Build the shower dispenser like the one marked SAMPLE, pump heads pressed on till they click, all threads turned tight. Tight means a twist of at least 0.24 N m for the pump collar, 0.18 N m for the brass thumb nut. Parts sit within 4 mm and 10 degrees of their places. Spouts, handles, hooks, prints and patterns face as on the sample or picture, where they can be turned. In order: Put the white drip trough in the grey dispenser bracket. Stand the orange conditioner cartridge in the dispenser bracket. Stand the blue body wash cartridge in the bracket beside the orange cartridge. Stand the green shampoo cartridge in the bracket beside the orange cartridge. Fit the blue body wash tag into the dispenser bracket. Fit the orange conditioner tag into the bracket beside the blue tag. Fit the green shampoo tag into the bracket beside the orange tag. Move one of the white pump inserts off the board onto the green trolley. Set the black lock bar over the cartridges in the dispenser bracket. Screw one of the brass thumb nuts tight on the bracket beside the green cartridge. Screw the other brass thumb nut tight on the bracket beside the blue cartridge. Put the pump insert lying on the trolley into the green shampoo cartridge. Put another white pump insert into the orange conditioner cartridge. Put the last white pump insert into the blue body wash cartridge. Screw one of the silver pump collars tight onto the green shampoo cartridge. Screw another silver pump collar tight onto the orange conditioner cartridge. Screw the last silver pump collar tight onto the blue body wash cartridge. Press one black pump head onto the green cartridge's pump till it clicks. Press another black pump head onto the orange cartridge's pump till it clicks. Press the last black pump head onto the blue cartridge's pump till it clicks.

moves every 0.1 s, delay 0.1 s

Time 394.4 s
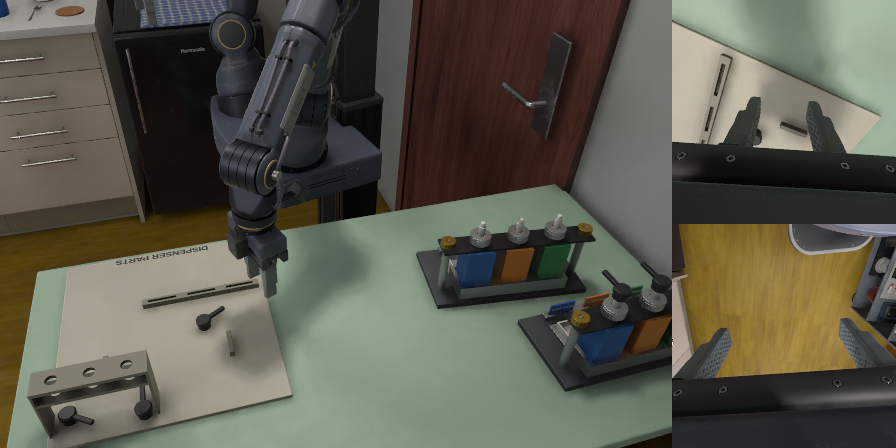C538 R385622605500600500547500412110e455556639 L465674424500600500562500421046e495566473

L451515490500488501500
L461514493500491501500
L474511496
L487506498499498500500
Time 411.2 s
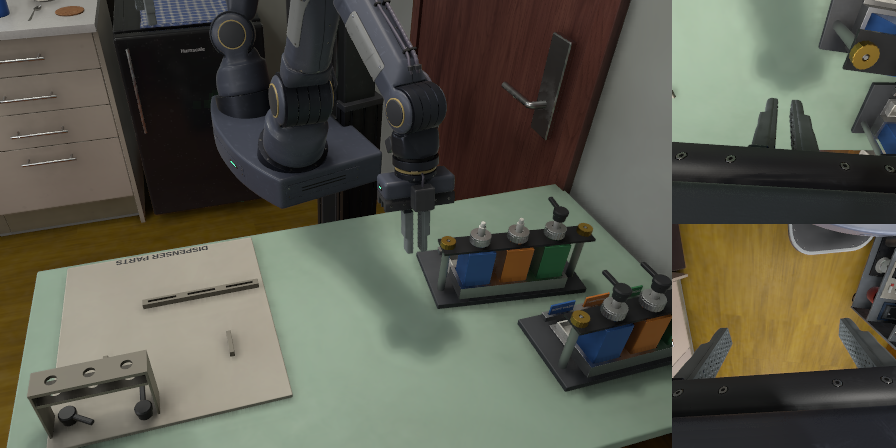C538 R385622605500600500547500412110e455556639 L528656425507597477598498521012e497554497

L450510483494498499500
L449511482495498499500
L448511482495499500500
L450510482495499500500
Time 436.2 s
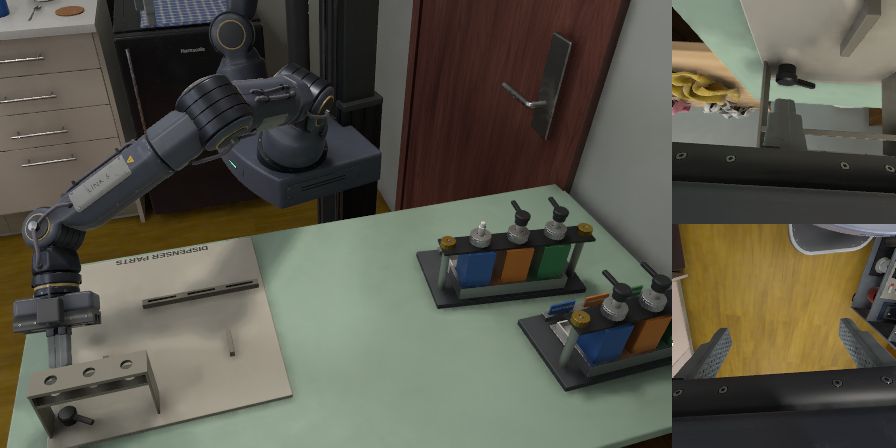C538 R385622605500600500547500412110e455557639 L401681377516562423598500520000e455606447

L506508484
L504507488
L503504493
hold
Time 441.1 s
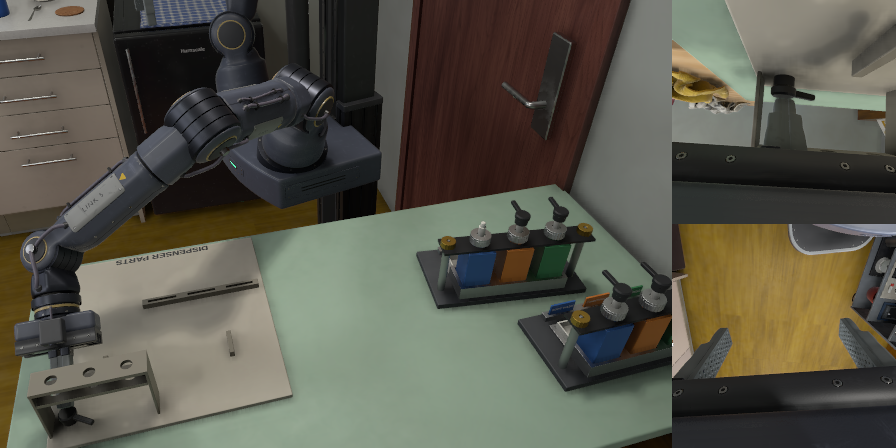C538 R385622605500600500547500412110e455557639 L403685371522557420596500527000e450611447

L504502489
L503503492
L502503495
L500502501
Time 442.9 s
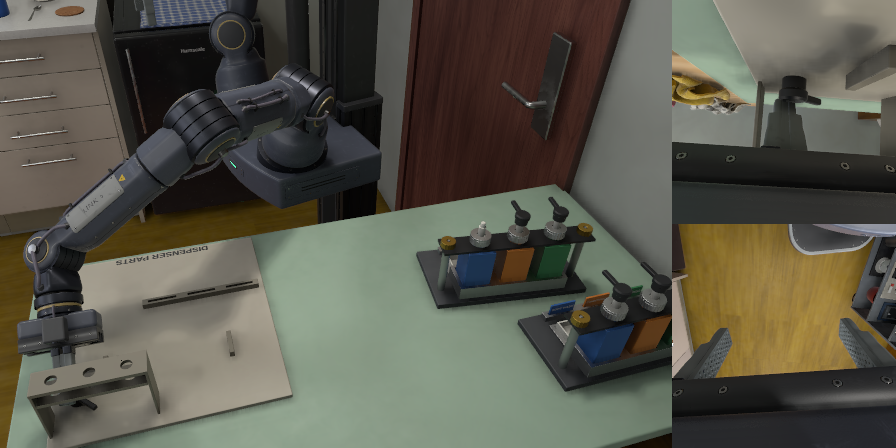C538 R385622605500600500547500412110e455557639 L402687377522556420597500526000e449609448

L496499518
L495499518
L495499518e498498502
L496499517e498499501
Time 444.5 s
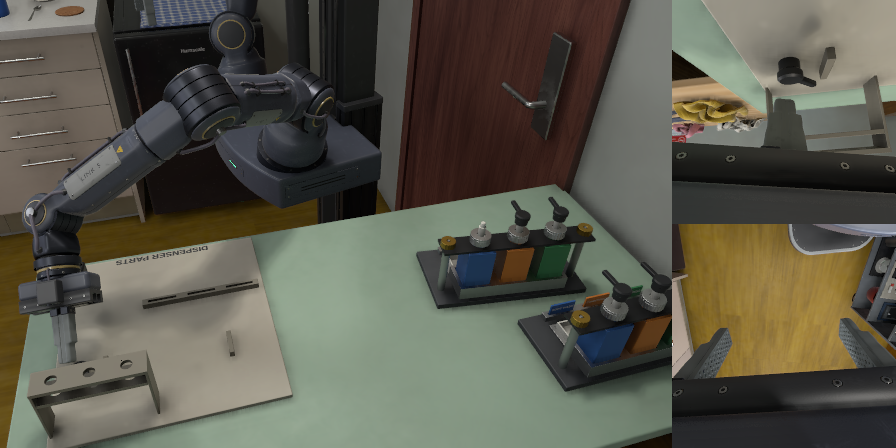C538 R385622605500600500547500412110e455556639 L398682391519565426598483510000e451601451

L500499502511512489534
L500499502511513490500e508501497
L500499503511514490500
L501498502511514491500
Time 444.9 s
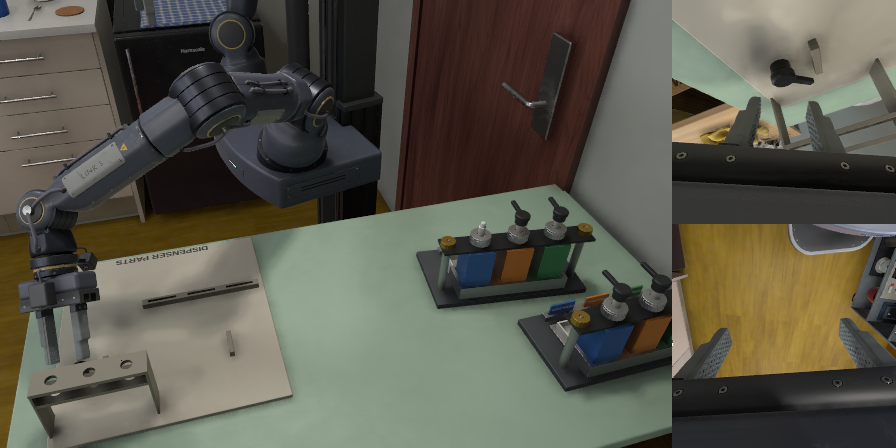C538 R385622605500600500547500412110e455557639 L398682392517574435593466486046e454601450

L501498502511514491500
L501499502511514492500
L501499502510515492500
L500499502510515492500
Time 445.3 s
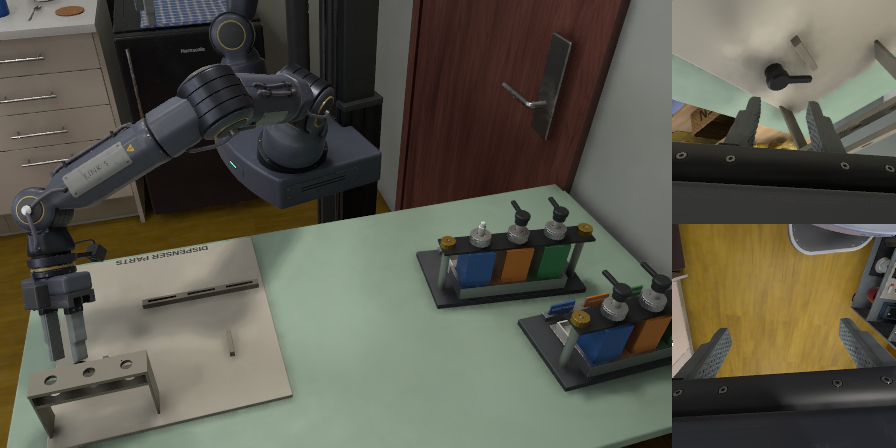C538 R385622605500600500547500412110e455557639 L398682392514582445583459461046e457600449

L500498502510516493500
L501499502510516494500
L502498502510516494500
L501498502510516494500e505507495
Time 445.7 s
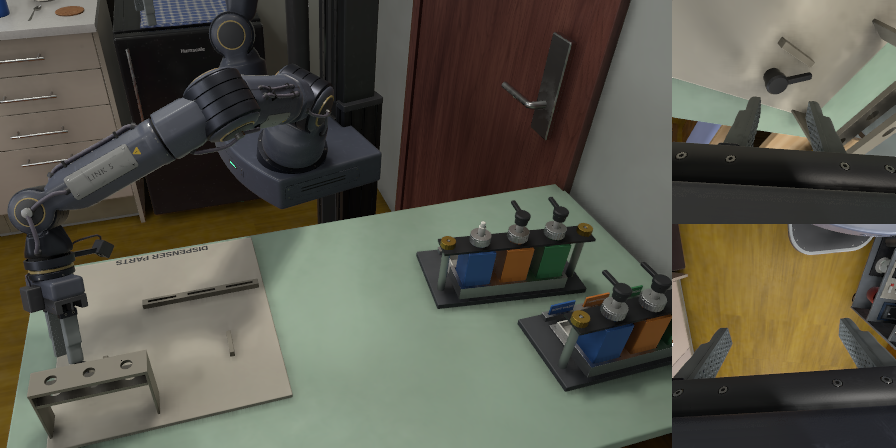C538 R385622605500600500547500412110e455557639 L398681393511588454567459438046e459601447

L500499502510516494500
L501500502509517495500
L501499502509518496500
L502498502509517496500
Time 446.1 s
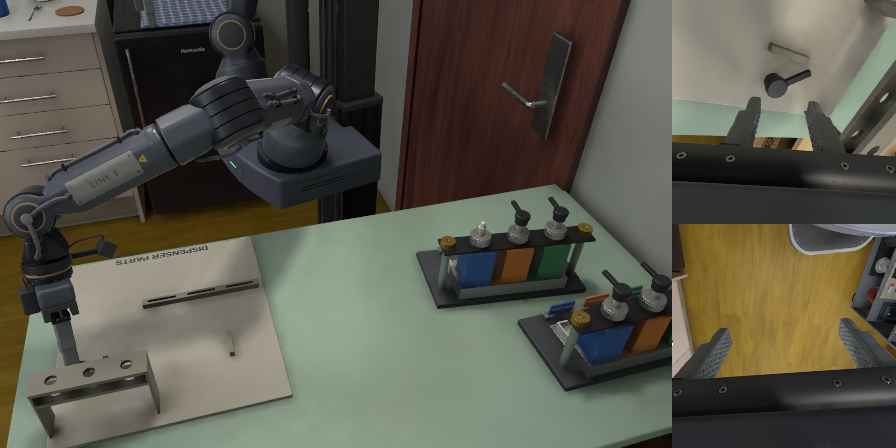C538 R385622605500600500547500412110e455557639 L398681393508593464546465418046e461604446

L500498502509517497500
L500499502509518497500
L501499502509518497500
L501498502509517498500
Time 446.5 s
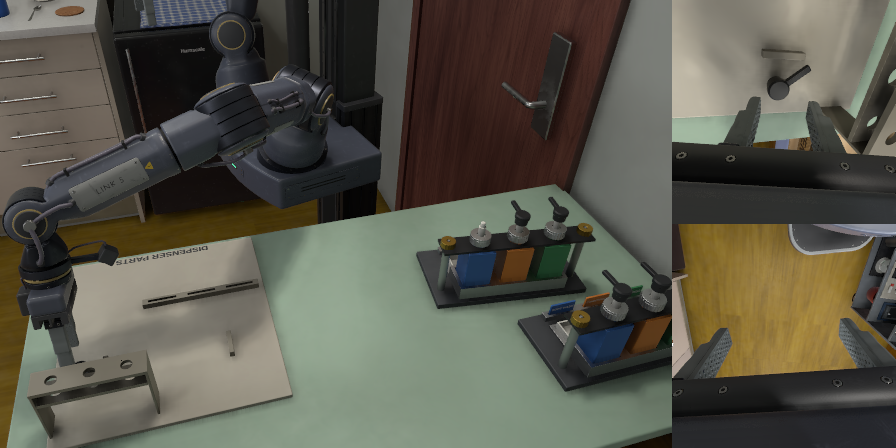C538 R385622605500600500547500412110e455557639 L398681394506596474525473407046e462606445

L501498502509518499500
L501498502508518499500e502511496
L501498502508518500500
L501499502508518500500
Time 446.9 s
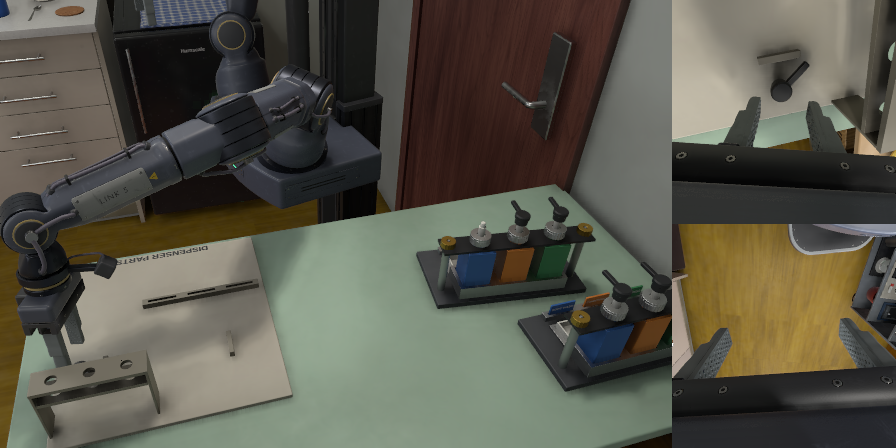C538 R385622605500600500547500412110e455556639 L398681394503599487497487401046e463611443

L501498501508518500500
L501498501507517500500
L503500499505512501500
L505504497503508501500
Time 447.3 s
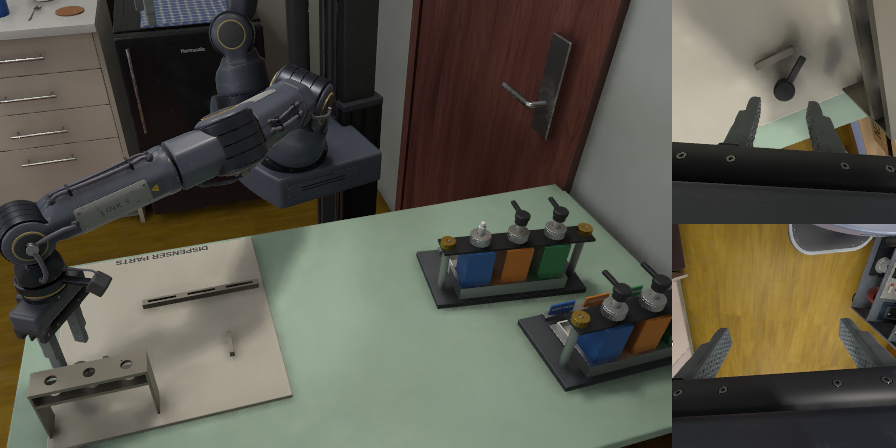C538 R385622605500600500547500412110e455556639 L399680394500600498472498404046e461614442

hold
hold
L500499501500500500500
hold
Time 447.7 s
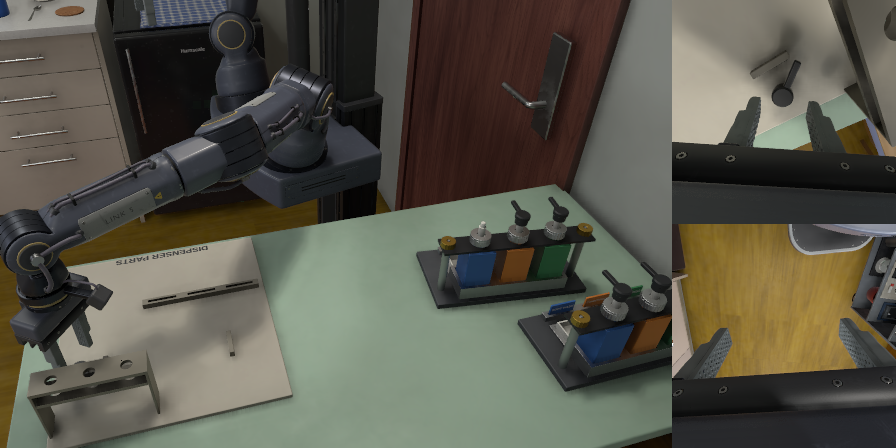C538 R385622605500600500547500412110e455556639 L400682393499600500467500406046e461615442

hold
L501505502
L500513502500499499500
L500518502
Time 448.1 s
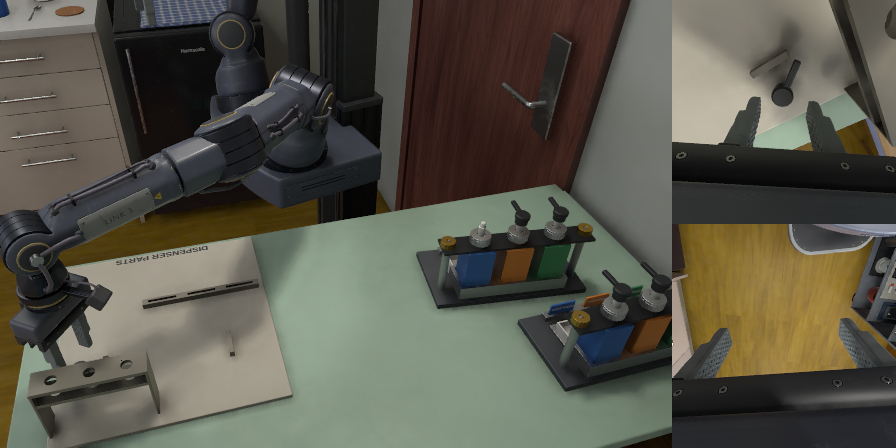C538 R385622605500600500547500412110e455556639 L400682393499600500467500406046e461616442

L499519502
L501516501
L501512501
L501505501
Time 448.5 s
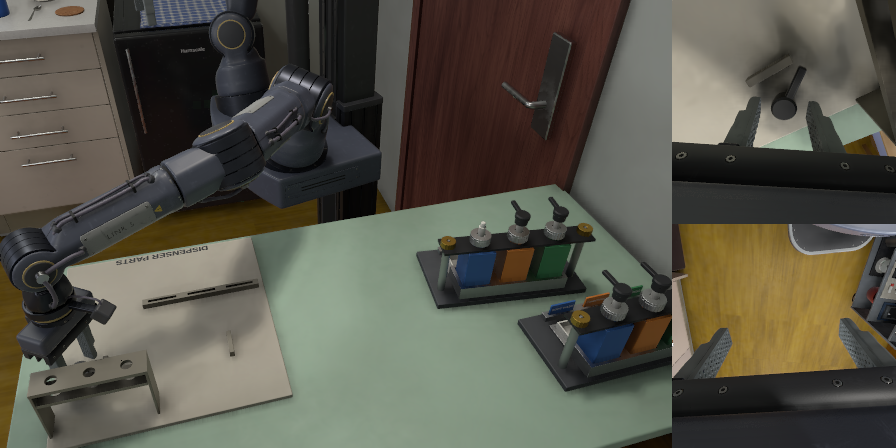C538 R385622605500600500547500412110e455556639 L399690394500600500468500405046e460620442

hold
hold
L500499501500500500460
L500499501500500500460
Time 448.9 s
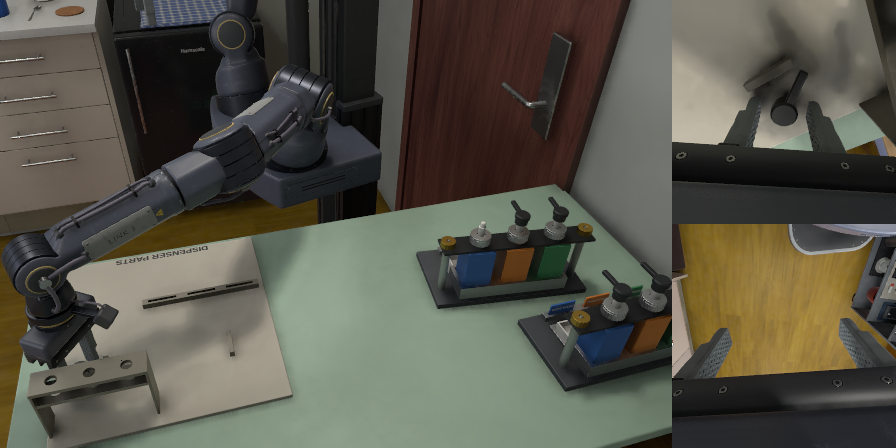C538 R385622605500600500547500412110e455556639 L400692394500600500468500405046e460620441

L500499501500500500460
hold
L501499501499500500460
L501499501499500500473
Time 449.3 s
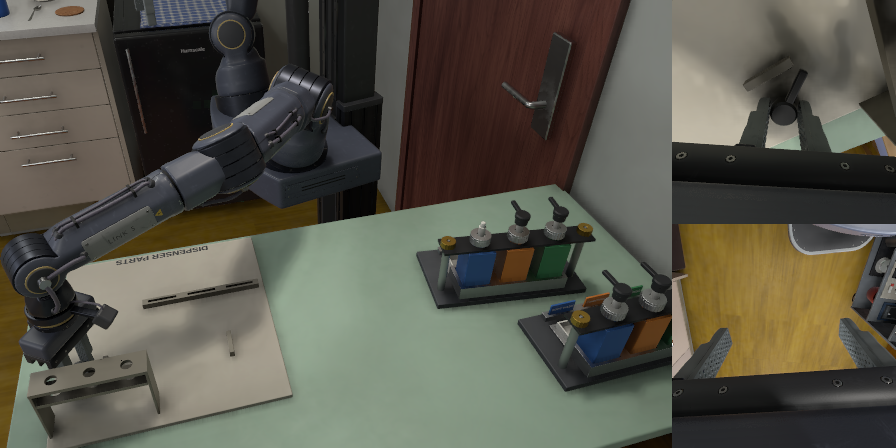C538 R385622605500600500547500412110e455556639 L399692394500600500468500405024e460620441

hold
hold
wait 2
L501491501
L504484502500499501500
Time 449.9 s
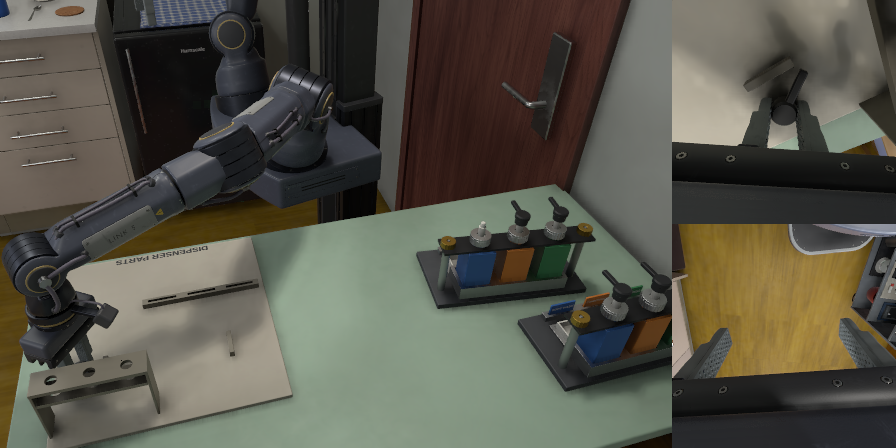C538 R385622605500600500547500412110e455556639 L400692394501600500468500405024e460620441

L515480506500496501500e521486497
L528481510500491500500
L538483512501486500500
L544484514501482500500
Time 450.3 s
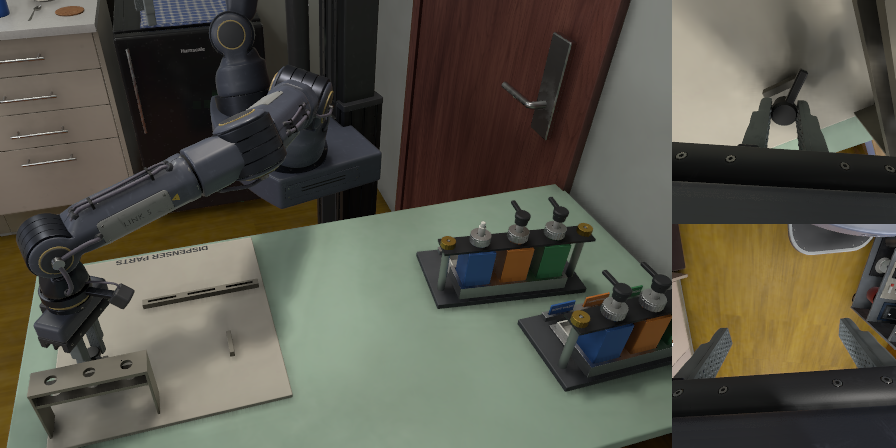C538 R385622605500600500547500412110e455556639 L410684397500600499480499402024e473611441

L546486515501481500500
L545487516500481500500e542473510
L546488515500481500500
L546488515500481500500
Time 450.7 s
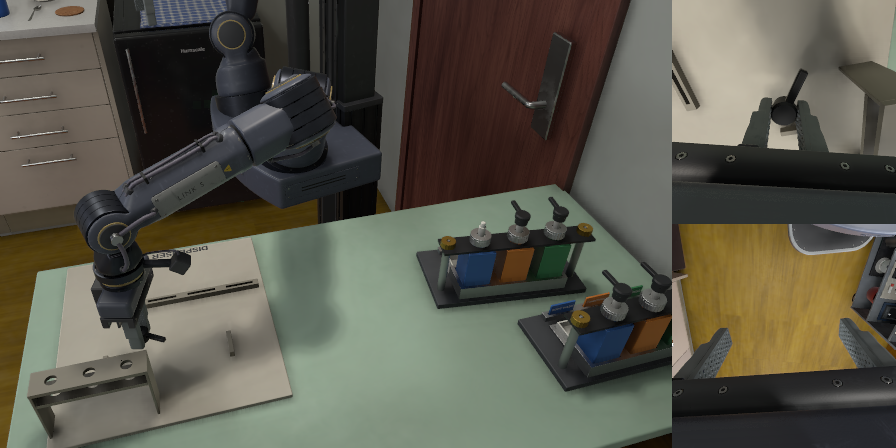C538 R385622605500600500547500412110e455556639 L429679403500600499508499400024e491598445

L546488515501481500500
L547488515500480500500
L546488515500480500500e529474525
L547487516500481500500e527474528
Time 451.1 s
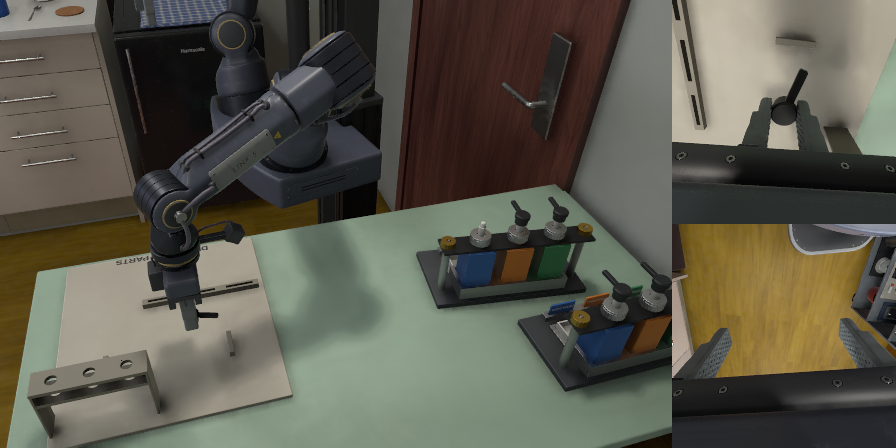C538 R385622605500600500547500412110e455556639 L448674408500600499536499407024e505586455

L547488515501481500500
L546488515500481500500
L547488515500480500500
L547488516500480500500
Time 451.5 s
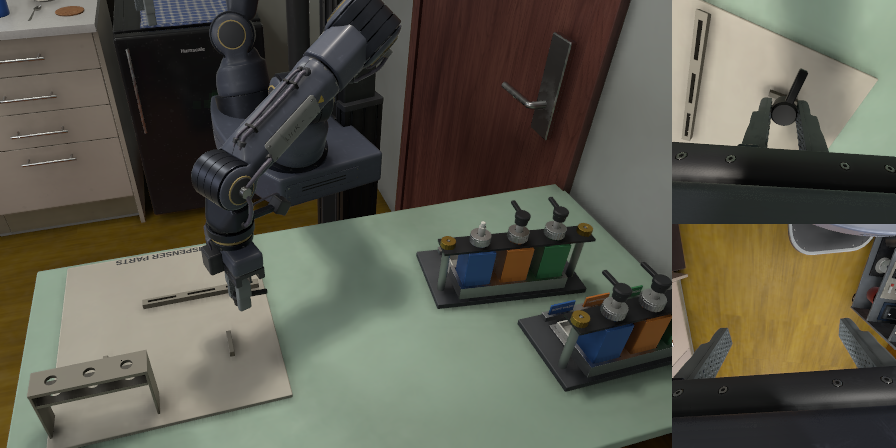C538 R385622605500600500547500412110e455556639 L465670414500600499557499418024e511578465

L546488515500481500500e505477532
L545488515500481500500
L546489515501481500500
L547489515501481500500e483478528
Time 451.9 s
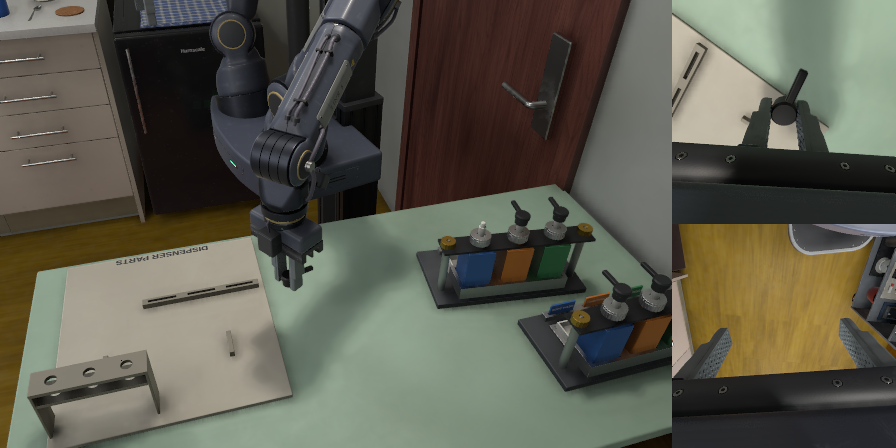C538 R385622605500600500547500412110e455556639 L487665421500600499580500440024e512564483

L546489515500481500500e476480524
L545488514500481499500e475483520
L546488515500481499500e480488515
L546488515500480500500e485492512
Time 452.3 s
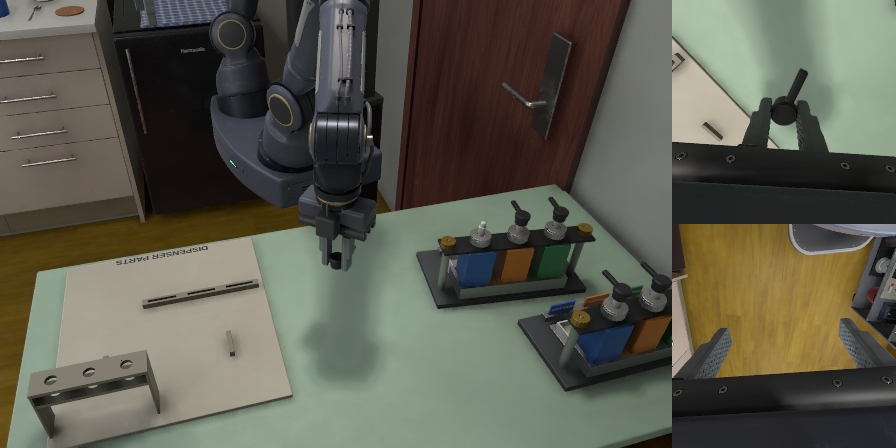C538 R385622605500600500547500412110e455556639 L504661426500600500592500462024e505558490

L546489515500480500500e490495508
L546489514500481500500e494497505
L546488515500481500500e497498502
L546488515500481500500e499500500
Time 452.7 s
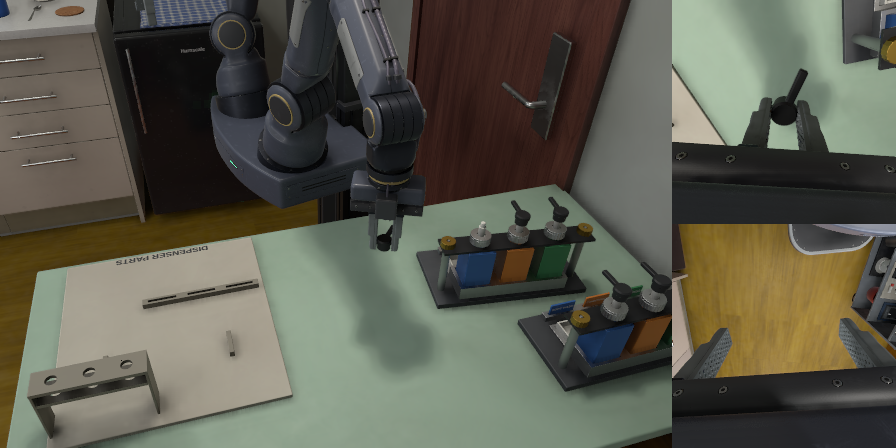C538 R385622605500600500547500412110e455556639 L526655432500600499600500494024e499556494

L545489515501481499500
L547489515501481499500
L547490515500481500500
L546491515500480500500
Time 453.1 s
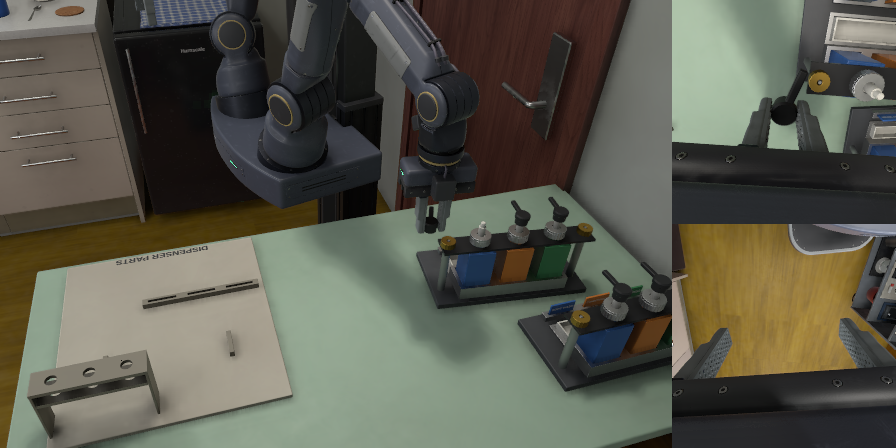C538 R385622605500600500547500412110e455557639 L546651438500600500598500521024e501557492

L544493515500481500500
L542496514500483500500e511507489
L531502510500490499500
L518507505500496499500
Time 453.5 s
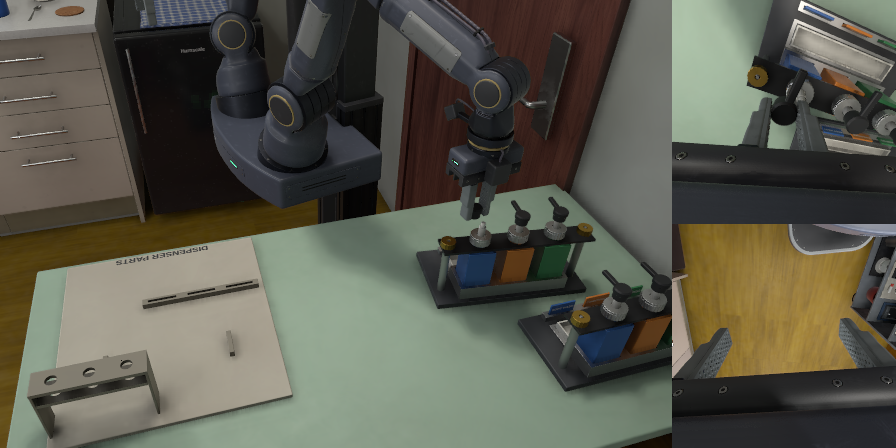C538 R385622605500600500547500412110e455556639 L561649443500600500591500542024e505559490

L509506504
hold
hold
hold
hold
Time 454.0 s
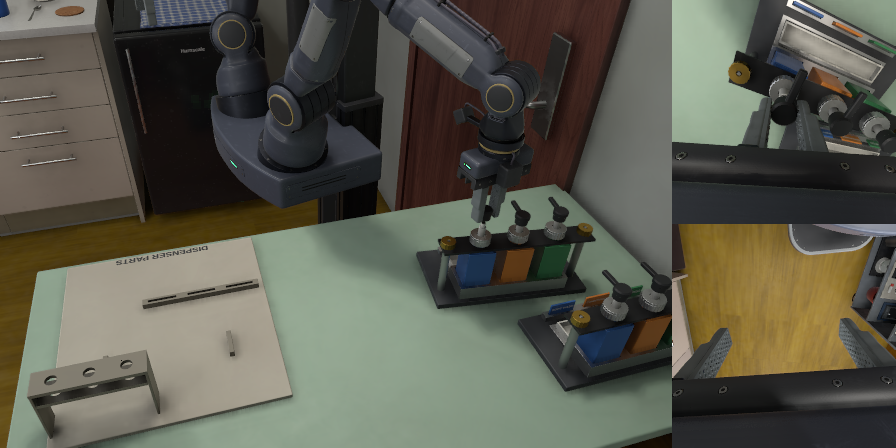C538 R385622605500600500547500412110e455556639 L565651444500600500590500544024e507560488

hold
L498500500
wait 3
L500500501
L500502500
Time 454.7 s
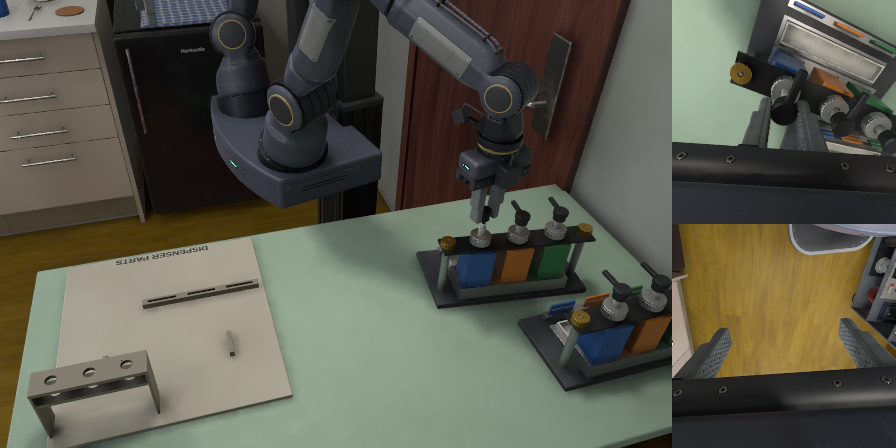C538 R385622605500600500547500412110e455556639 L564651444500600500590500544024e507560488

L500504500
L500505500
L500505501
L500505501
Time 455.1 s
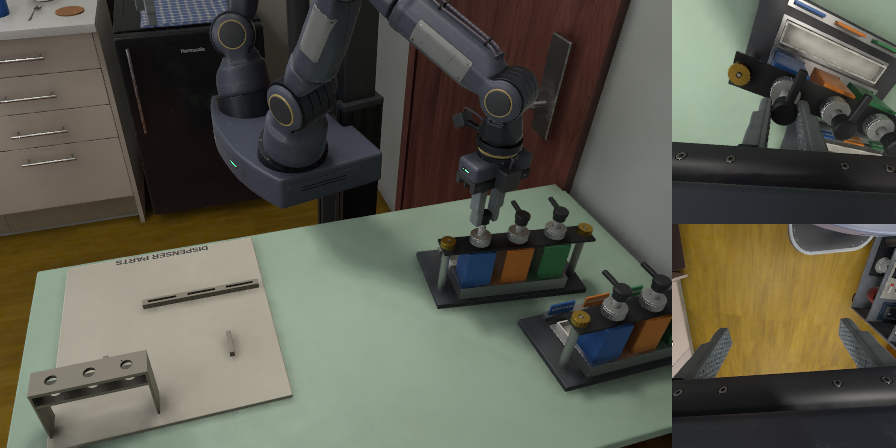C538 R385622605500600500547500412110e455556639 L564653444500600500590500544024e508561487

L499505501
L499507501
L499509501
L499512501
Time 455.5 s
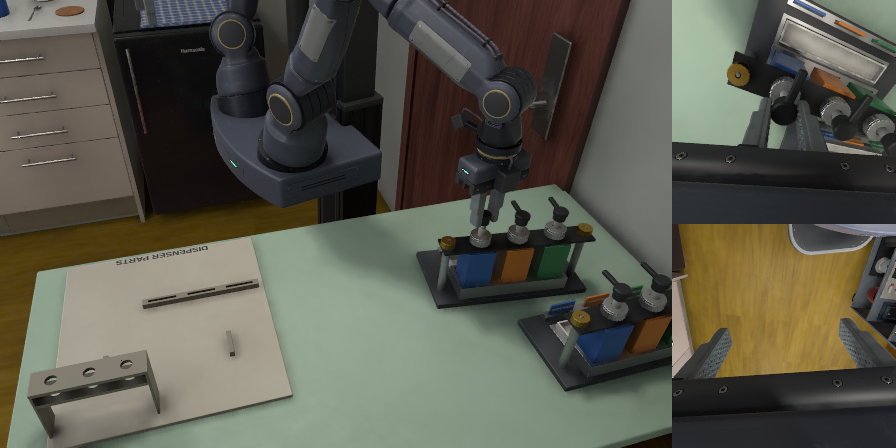C538 R385622606500600500547500412110e455556639 L564654444501600499590499544024e508561487

L499514501
L499516501
L499518501501500502500
L499520501
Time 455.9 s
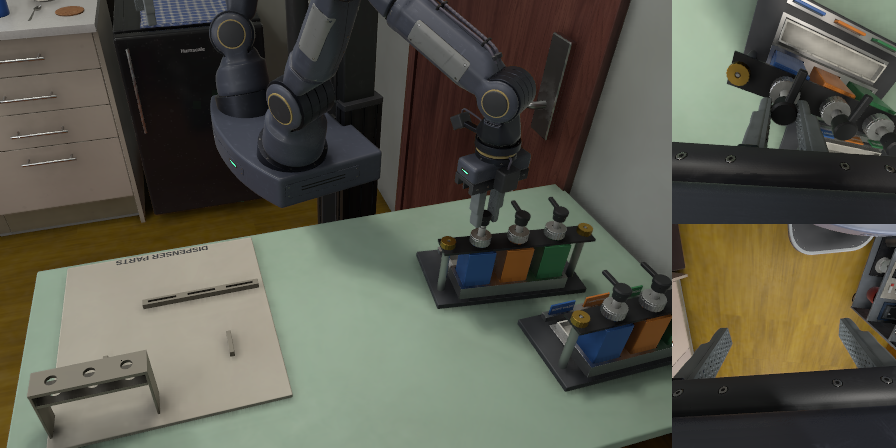C538 R385622606500600500547500412110e455556639 L564654444502600499590499544024e508561487

L499523501
L500501499501500501500
hold
hold
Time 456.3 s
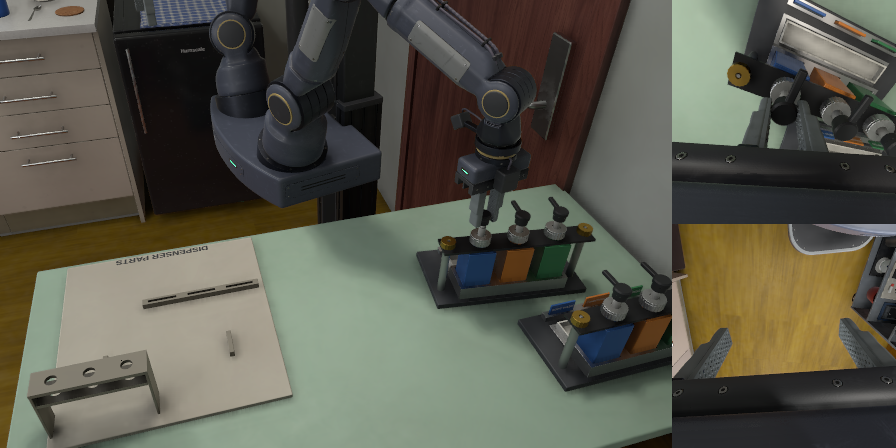C538 R385622606500600500547500412110e455556639 L565653444501600499590499544024e508561487

hold
hold
hold
L499497503500499501500
L499492503
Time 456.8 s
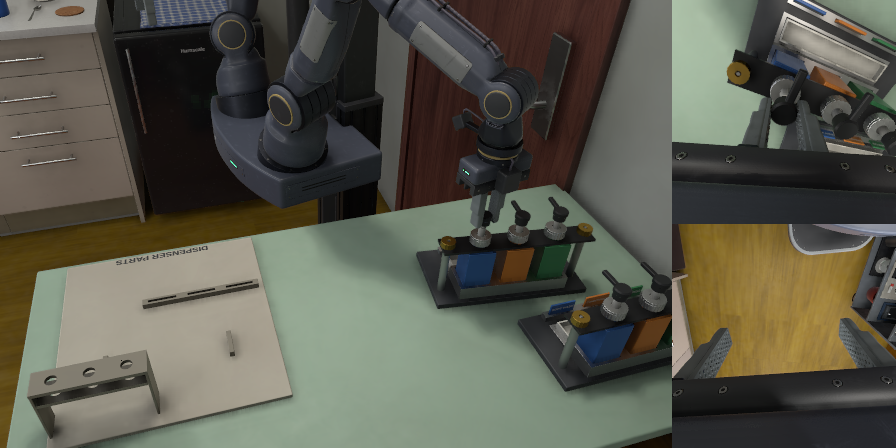C538 R385622605500600500547500412110e455556639 L565653444501600499590499544024e508561487

L499486502500499501500
L499485502
L499490502
hold
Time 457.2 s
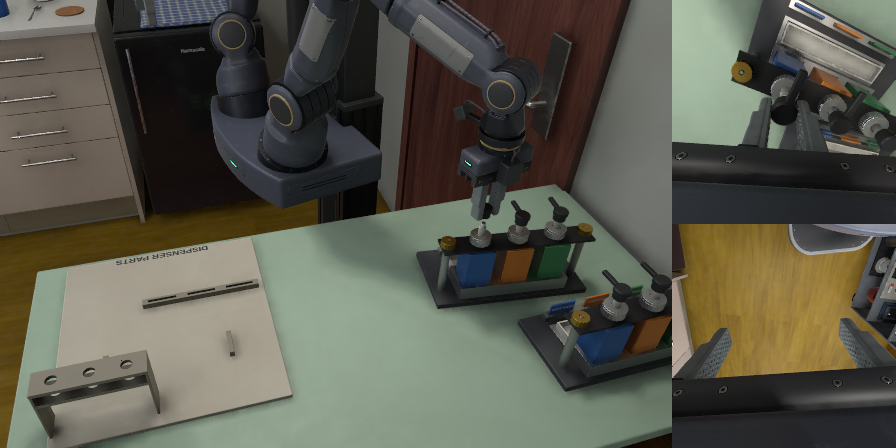C538 R385622605500600500547500412110e455556639 L564649445500600500589501545024e507560488

hold
L500500500
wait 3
L500500500
hold
hold
L500499501
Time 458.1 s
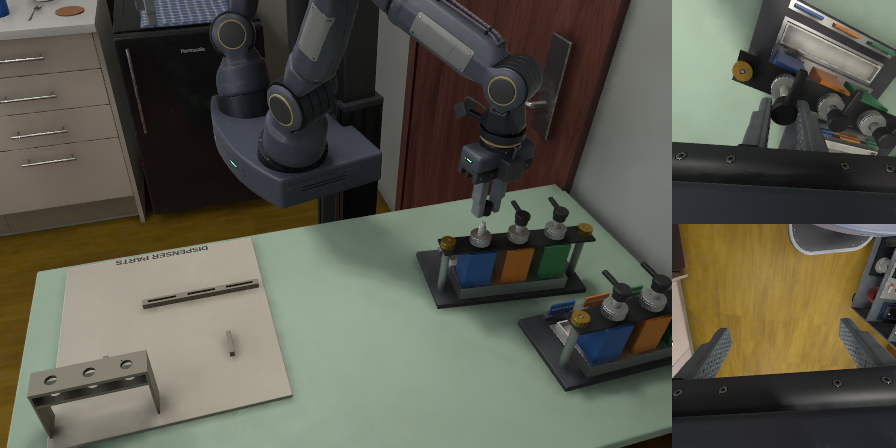C538 R385622605500600500547500412110e455556639 L565649445499600500589501545024e507560488

hold
L500500501
L500503500
L500505500
L500505500
L500505501
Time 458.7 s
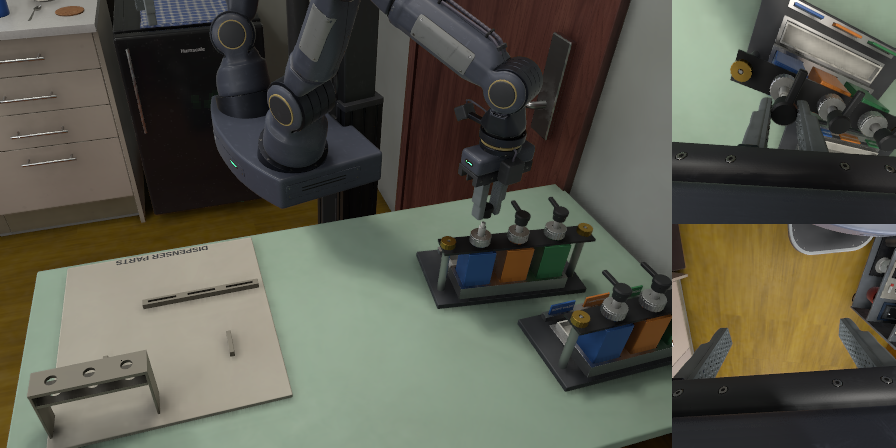C538 R385622605500600500547500412110e455556639 L565650444500600500589501545024e507560487

L500505501
L500505501
L499505500
L499505500
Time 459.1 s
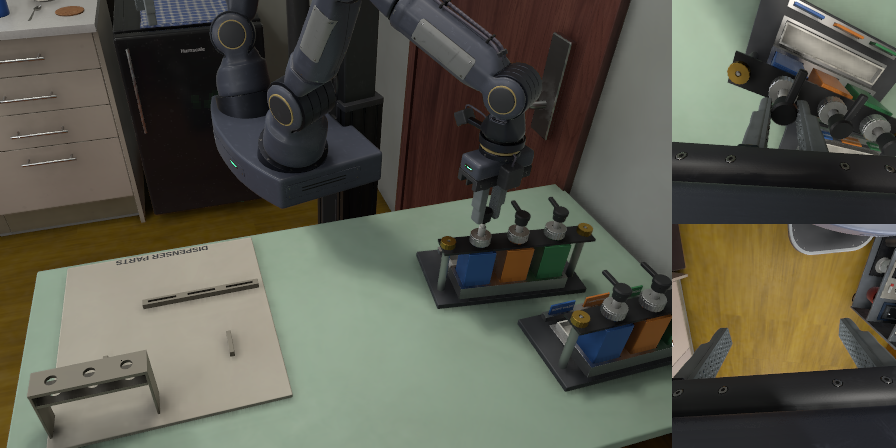C538 R385622605500600500547500412110e455556639 L565653444499600500589501545024e508561487

L500505500
L500505501
L499505501
L499507501
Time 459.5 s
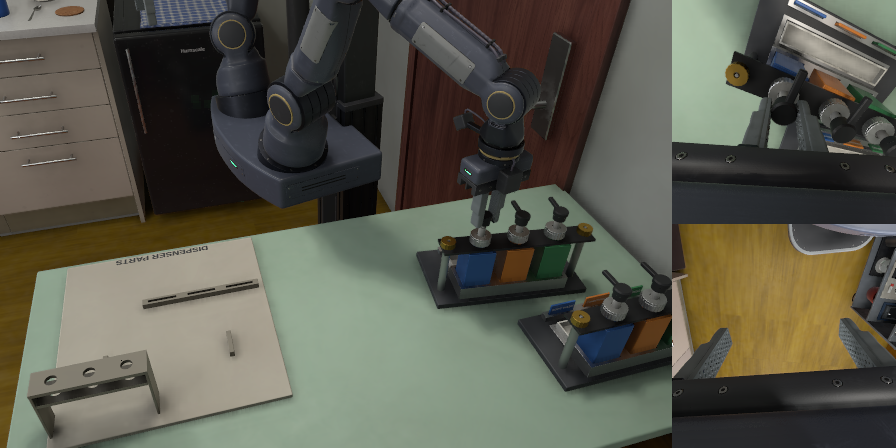C538 R385622605500600500547500412110e455556639 L565654444500600499589501545024e509561486

L499509501
L499510501
L499512501
L499514501
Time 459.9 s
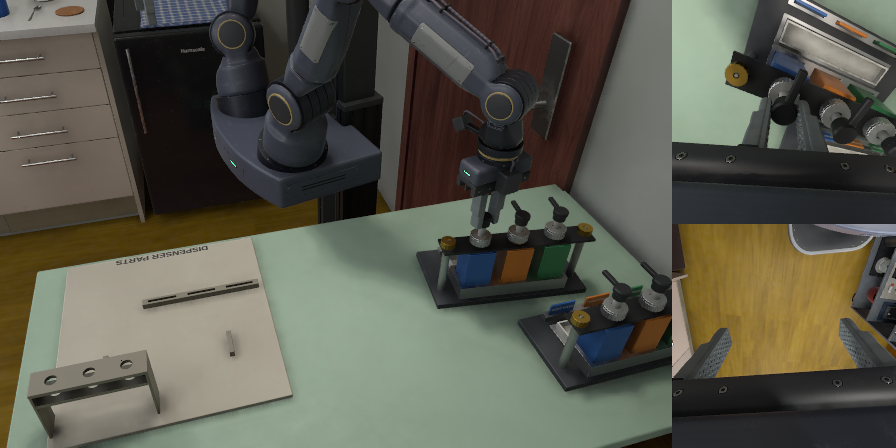C538 R385622606500600500547500412110e455556639 L565655444500600499589500545024e509561486

L499516501
L499518502
L499516501
L499518502
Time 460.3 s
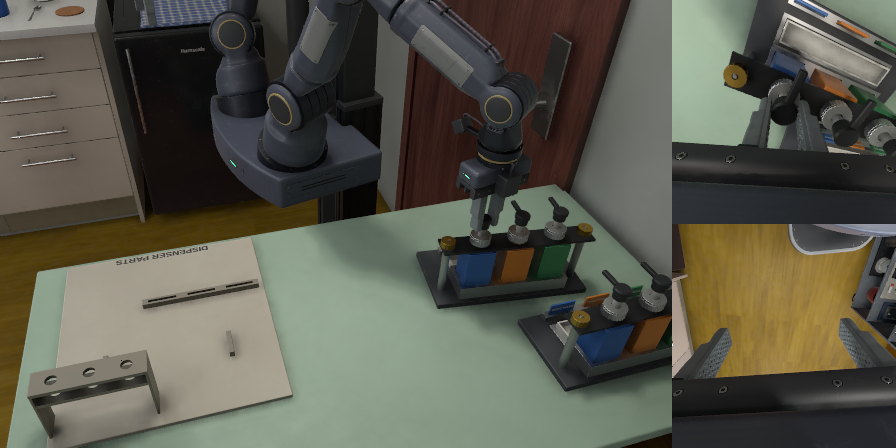C538 R385622606500600500547500412110e455556639 L565656444500600499589500545024e509562486

L499521502
L499522501
L501501499500500500500
hold
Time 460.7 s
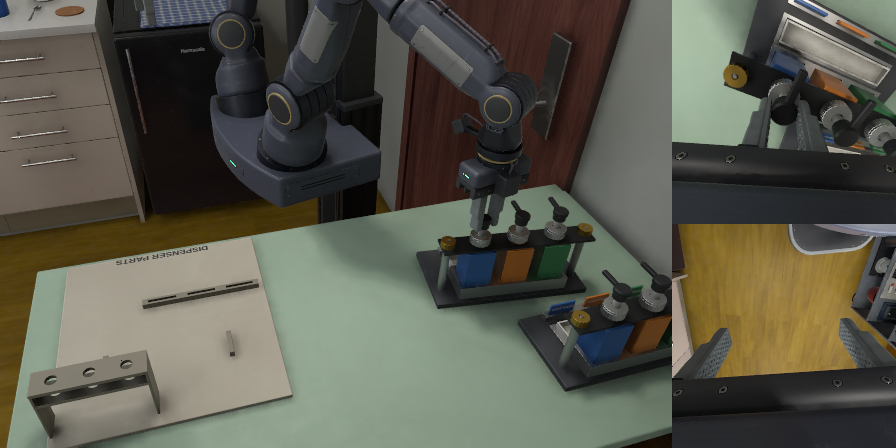C538 R385622606500600500547500412110e455556639 L565656444500600499589500545024e509562486

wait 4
L500500500
L500498500
hold
hold
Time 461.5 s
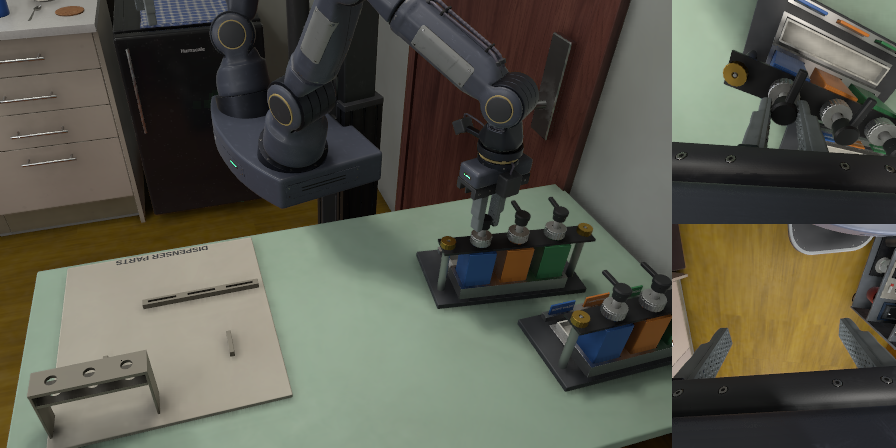C538 R385622605500600500547500412110e455556639 L565656444500600499589500545024e509561486

hold
L500498500500500500512
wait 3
L500499501
hold
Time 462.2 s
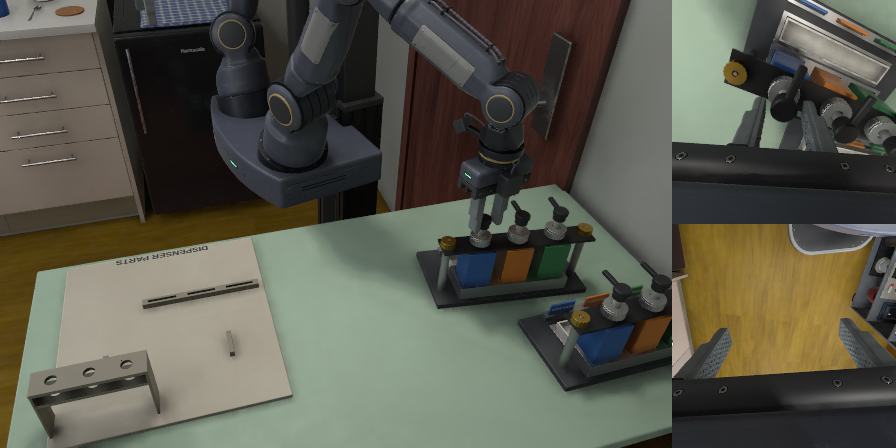C538 R385622605500600500547500412110e455556639 L565655444500600499589500545036e509561486

L499494501
L498483502
L495469505
L489457511
L484451515500500500540
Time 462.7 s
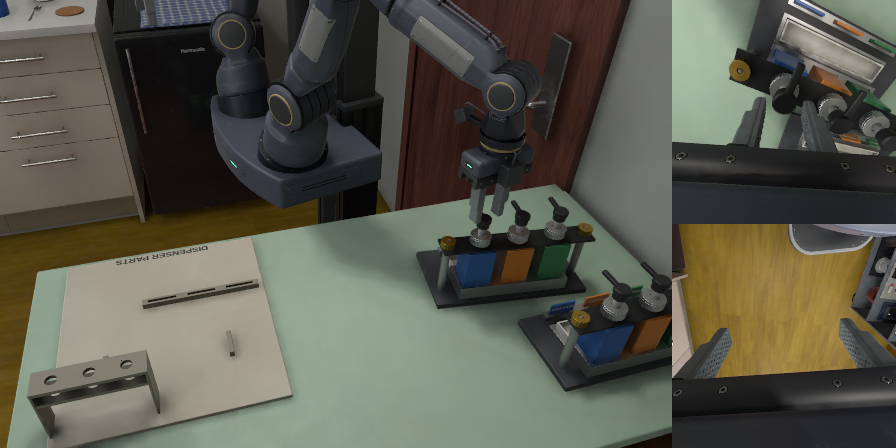C538 R385622605500600500547500412110e455556639 L564646445500600499589500545036e504558490

L482449516500500500540
L484454515500500500540
L488463512500500500537
L493477508
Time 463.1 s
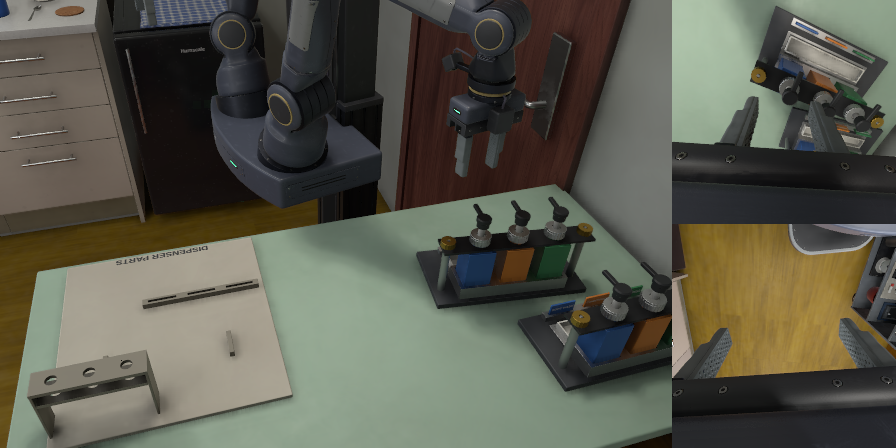C538 R385622605500600500547500412110e455556639 L557627451501600498589500545065e495553498

hold
L499499501
hold
hold
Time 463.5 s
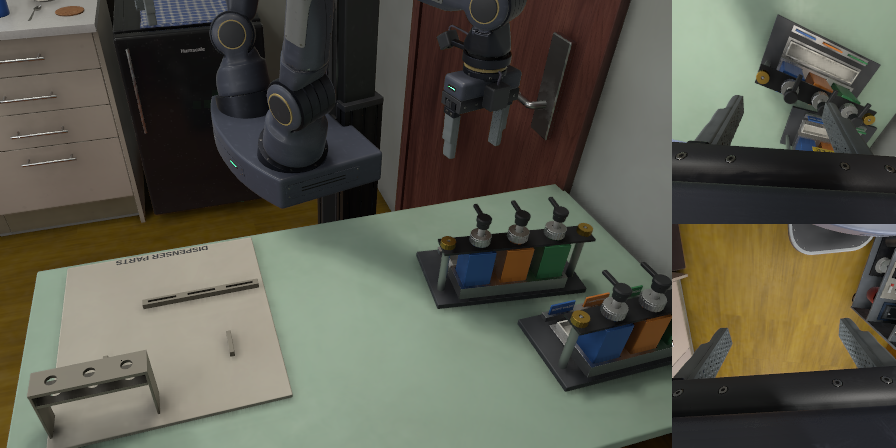C538 R385622605500600500547500412110e455556639 L556623452501600499589500545080e493553499

hold
hold
hold
hold
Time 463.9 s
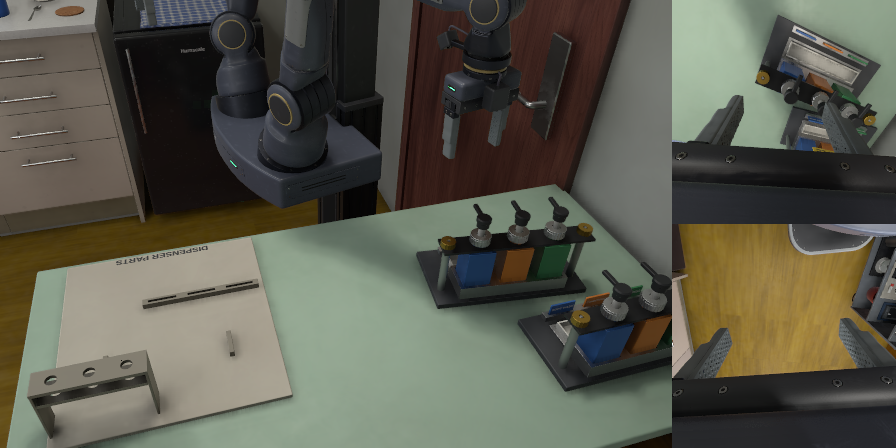C538 R385622605500600500547500412110e455556639 L556623452501600499589500545080e494553499

hold
hold
hold
